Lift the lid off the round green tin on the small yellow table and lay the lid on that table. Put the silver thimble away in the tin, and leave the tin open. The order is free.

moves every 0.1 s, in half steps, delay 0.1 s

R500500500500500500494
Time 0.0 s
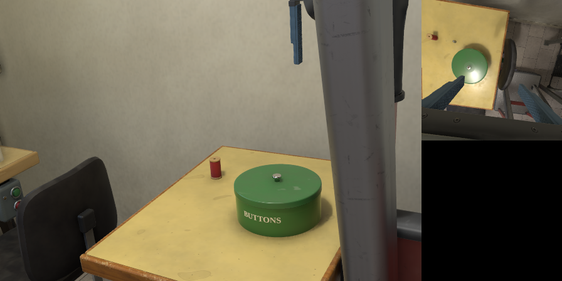C522 R556570509500600501587500451128e592483411

R496506501
R486518504500500500480
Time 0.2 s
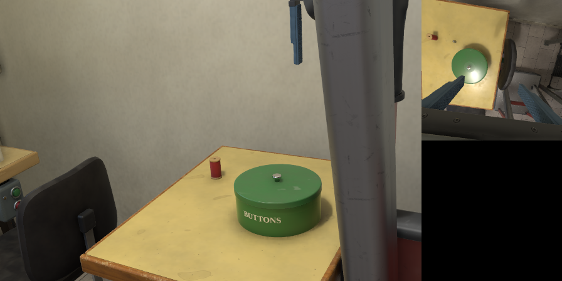C522 R556570509500600501587500451124e592483411

R475536507
R466552511500500500482
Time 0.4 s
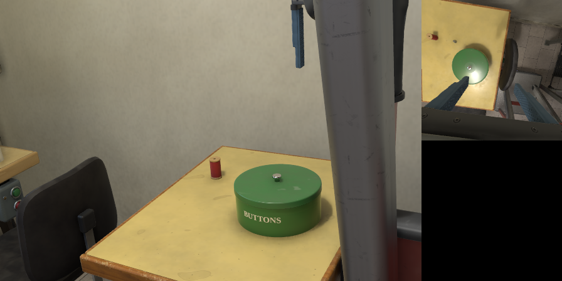C522 R553574510500600500587500451108e591484413

R456564514
R449572517500500500482
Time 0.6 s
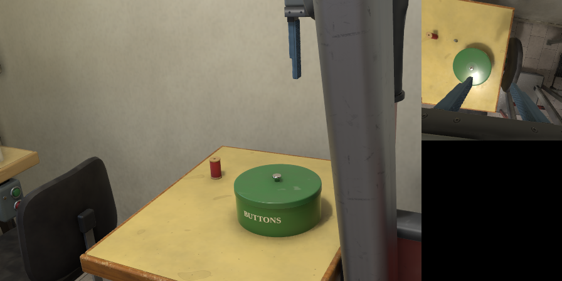C522 R548581512501600500587500451090e588485417

R447576518
R449578518502500501482
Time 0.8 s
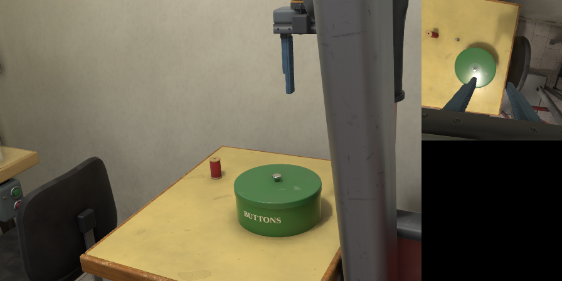C522 R542590514501600500587499451072e584487422

R451578517
R454582516499500502496
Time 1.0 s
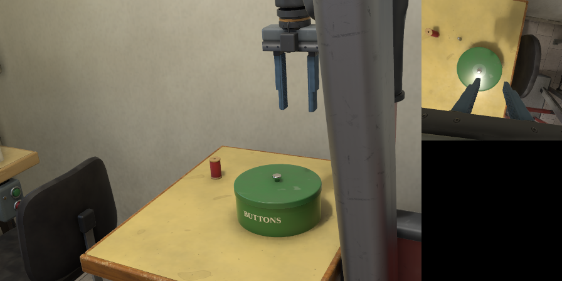C522 R537598516501600501587499451054e581490427

R459584513
R465586513
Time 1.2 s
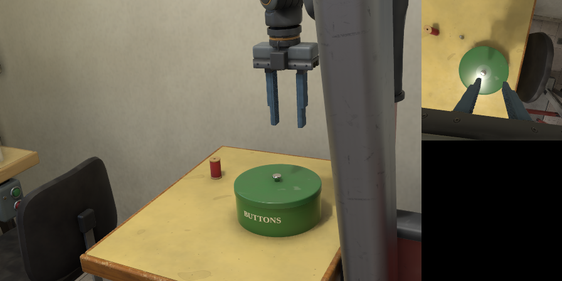C522 R532608517501600500587499451050e577493433

R472584509502500501500
R481578507
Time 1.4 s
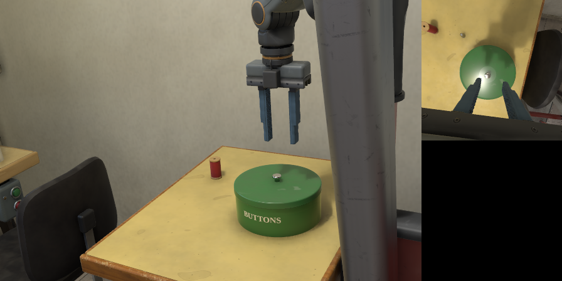C522 R529618519501600500587499451050e573496437

R489562503
R495544503
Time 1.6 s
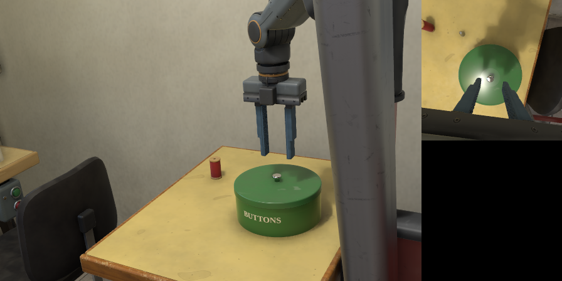C522 R527625519501600500587499451050e571499441

R498524501
R500510500
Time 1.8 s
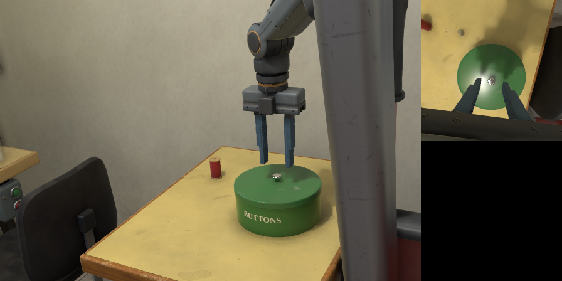C522 R527628519501600500587500451050e570500442

hold
hold
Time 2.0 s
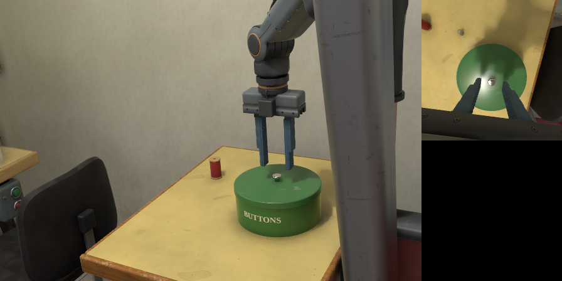C522 R527628519500600501587500451050e570500442

hold
R501508498
R499518498
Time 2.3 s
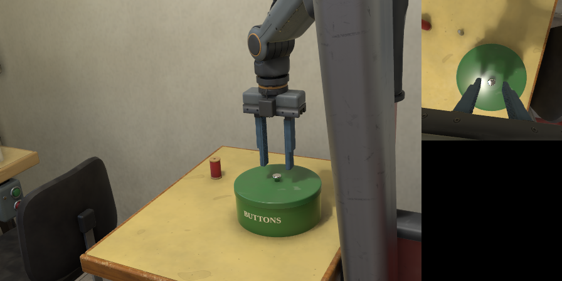C522 R527629519500600501587500451050e570500442

R499526498
R499528498
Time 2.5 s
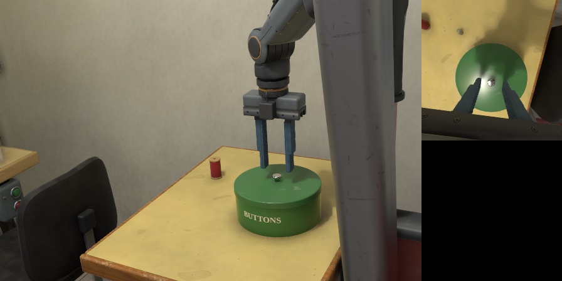C522 R527631519500600501587500451050e570501443

R498524499
R500518500500500500460
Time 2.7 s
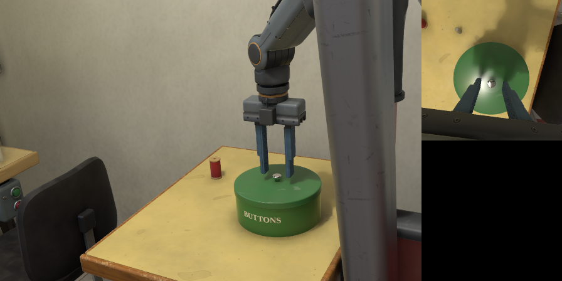C522 R527634519500600500587500451050e569502444

R500510500500500500460
R500504500500500500460
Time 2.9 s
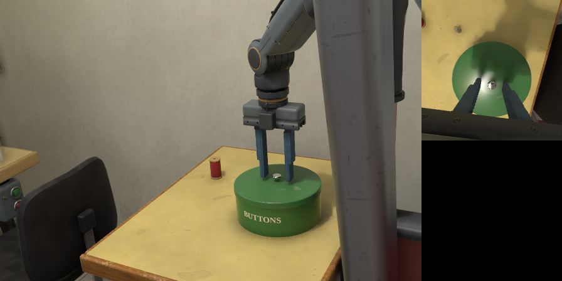C522 R527636519501600500587500451050e568502445

hold
hold
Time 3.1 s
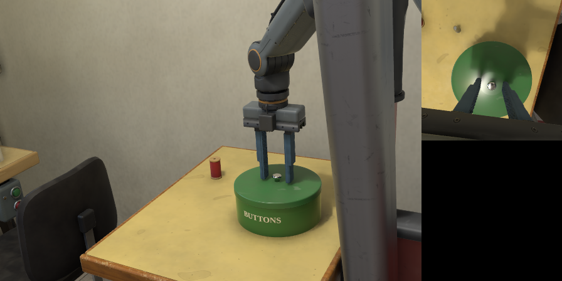C522 R527636519501600500587500451050e568502445

R500500500
hold
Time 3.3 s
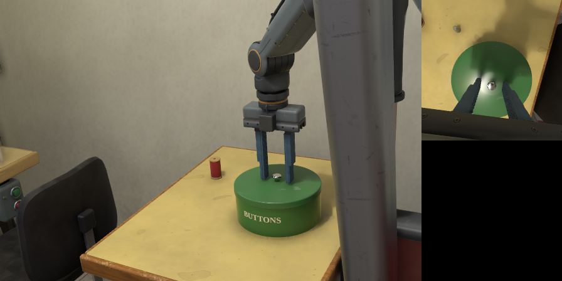C522 R527636519501600500587500451042e568502445

R500500500500500500460
R500500500500500500479
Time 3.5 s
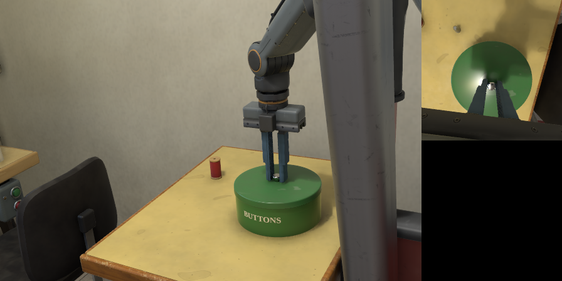C522 R527637519501600500587500451020e568502445

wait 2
R500490500
R500480500
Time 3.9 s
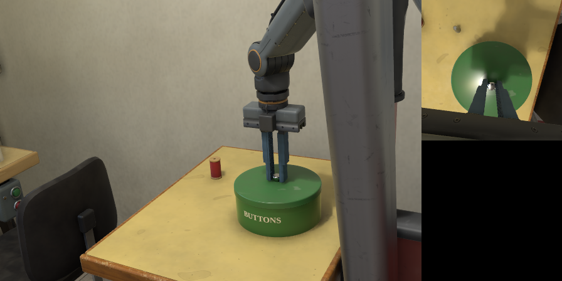C522 R527636519501600500587500451020e569502445

R500468500
R500464500
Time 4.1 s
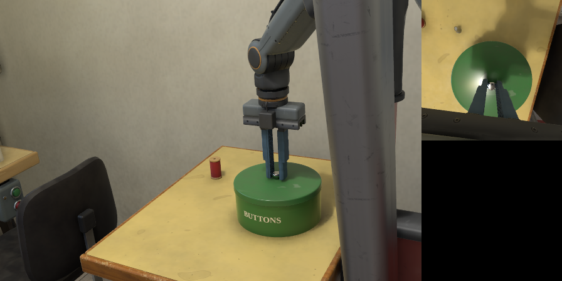C522 R527634519501600500587500451020e569501443

R500464500
R501470498
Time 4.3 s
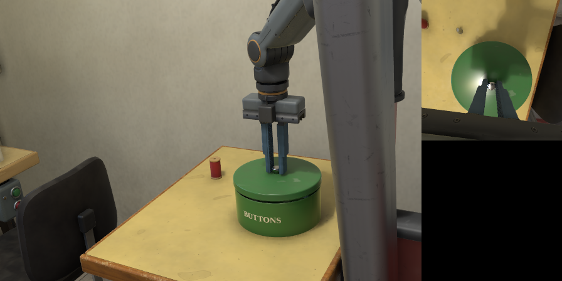C522 R527630519500600500587500451020e570500442

R500482500
R500494500
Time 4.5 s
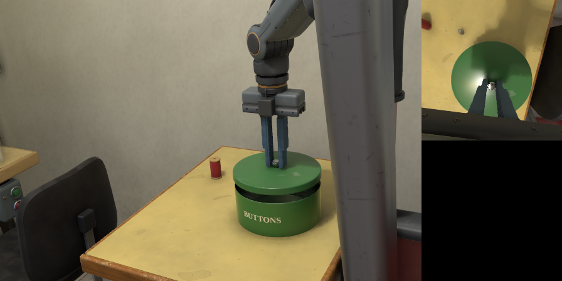C522 R527627519500600501587500451020e571499441

hold
hold
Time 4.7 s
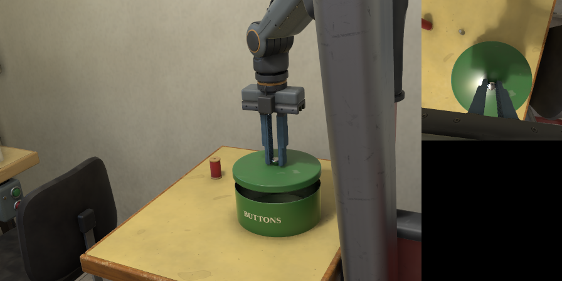C522 R527626519501600500587500451020e571499441

R484500499
R463500498
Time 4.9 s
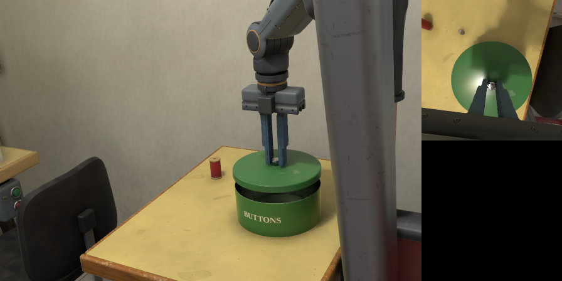C522 R525626519500600500587500451020e570499441

R438500497
R418498495
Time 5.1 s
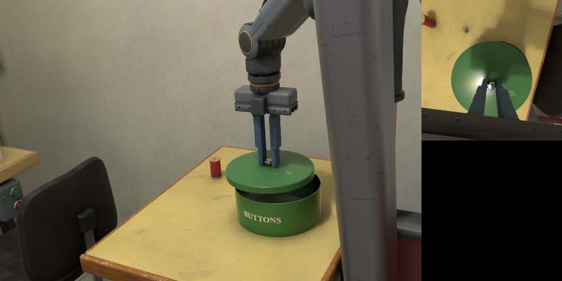C522 R519627518501600500587499451020e567501442

R404500495
R397500495
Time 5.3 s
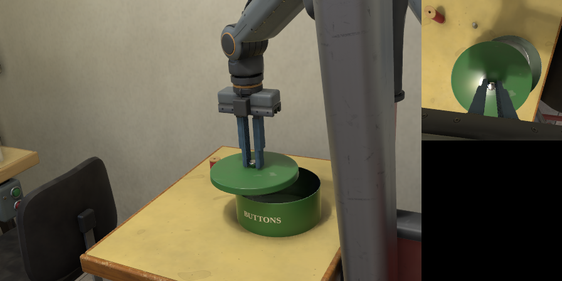C522 R508627518501600500587499451020e561504443

R395500495
R393500494
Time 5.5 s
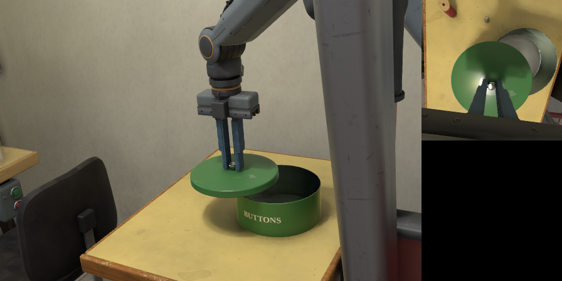C522 R497627517501600500587499451020e555508444

R395506495
R400514494
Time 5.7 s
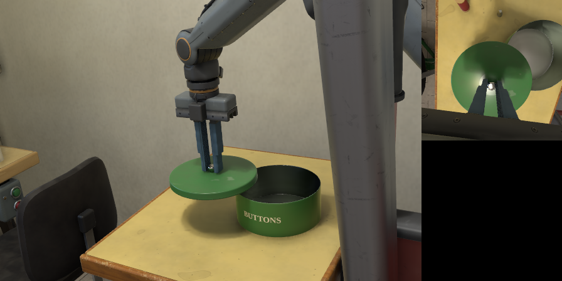C522 R485627517501600500587499451020e549513445

R412540495
R430564496
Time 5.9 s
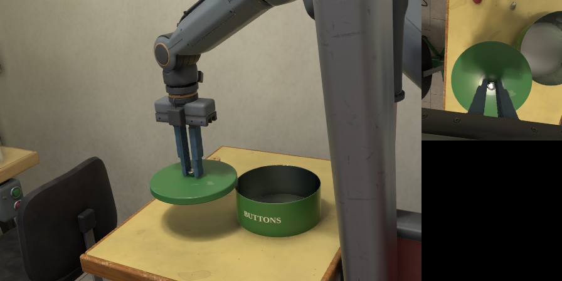C522 R475631516501600500587499451020e543520447

R459584498
R483588501
